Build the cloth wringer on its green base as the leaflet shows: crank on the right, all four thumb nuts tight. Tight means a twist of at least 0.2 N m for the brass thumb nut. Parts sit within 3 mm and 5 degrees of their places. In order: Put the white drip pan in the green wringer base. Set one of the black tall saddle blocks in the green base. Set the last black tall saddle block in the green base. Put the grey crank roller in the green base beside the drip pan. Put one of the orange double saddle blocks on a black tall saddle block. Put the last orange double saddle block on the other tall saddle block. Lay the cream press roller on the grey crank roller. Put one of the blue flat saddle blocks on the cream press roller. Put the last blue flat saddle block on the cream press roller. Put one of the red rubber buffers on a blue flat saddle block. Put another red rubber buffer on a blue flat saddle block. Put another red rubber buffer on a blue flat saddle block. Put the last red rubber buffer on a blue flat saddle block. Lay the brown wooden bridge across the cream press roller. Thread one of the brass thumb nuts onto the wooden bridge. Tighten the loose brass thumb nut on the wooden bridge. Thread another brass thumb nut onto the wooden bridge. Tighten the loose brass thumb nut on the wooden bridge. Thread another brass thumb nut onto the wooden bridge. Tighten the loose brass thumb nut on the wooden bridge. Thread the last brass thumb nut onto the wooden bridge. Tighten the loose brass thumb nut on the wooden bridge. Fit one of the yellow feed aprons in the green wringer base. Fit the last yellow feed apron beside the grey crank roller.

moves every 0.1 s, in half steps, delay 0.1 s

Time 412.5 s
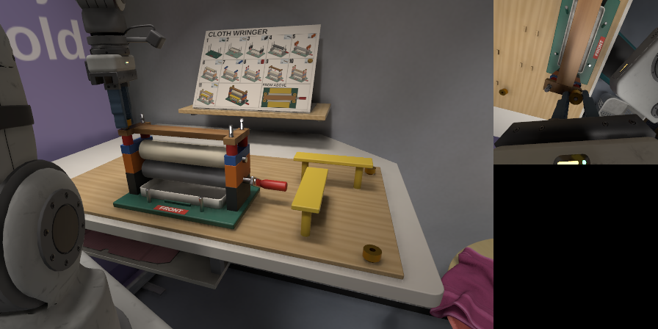C522 R437535385501600499496499400025e445434303

R499500502502624499500
R499500502502622501500
R499500502502622501500
R499500502502624501500
R499500502502624499500
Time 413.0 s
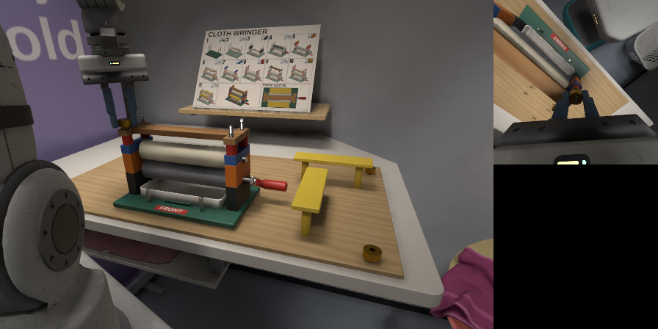C522 R437535385501600499408500460025e445434303

R499500502502624499500
R499500502502624501500
R499500502502624501500
R499500502502624501500
R501500502502624501500
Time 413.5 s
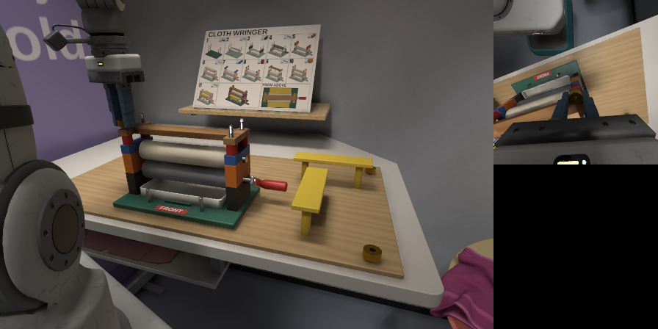C522 R437535385501600499424502566025e445434303

R502500501502624499500
R502500501502624499500
R502500501502622499500
R502500501502622501500
R502500501502624501500
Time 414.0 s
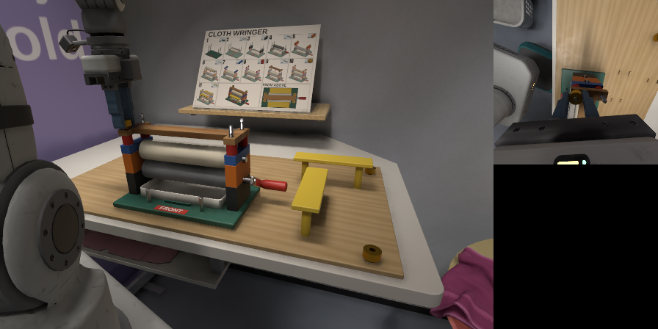C522 R437535385501600499526501597025e445434303

R500500500502624499500
R500500500501616498500
R500500500501574498500
R500500500501528498500
hold
